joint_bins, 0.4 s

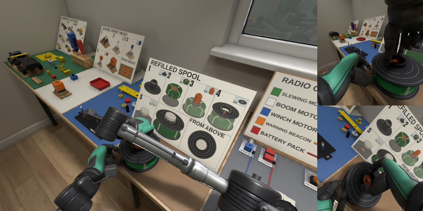R joints 51 1 -59 91 -1 -111 82, 504 36 72, 0 -1 -100, 86 -51 1, 47, tips 23 14 125, 22 75 125, 5 78 125, -11 43 56, -22 42 51. L joints 0 35 -30 122 -20 -43 92, 482 109 21, 47 -48 -75, -87 -40 -29, 7, tips 16 -32 124, 15 -64 125, 6 -44 74, -10 -40 66, -22 -39 59. Torso joints 221. Base. Camera 155 -6 519, 77 -6 -63, -7 -100 1

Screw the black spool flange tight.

128 129 128 130 128 127 128 127 127 108 132 129 136 130 128 138 131 128 128 128 128 128 128 128 128 128 128 128 128 128 134 128 147 125 128 114 128 128 128 128 128 128 128 128 128 128 128 128 128 128
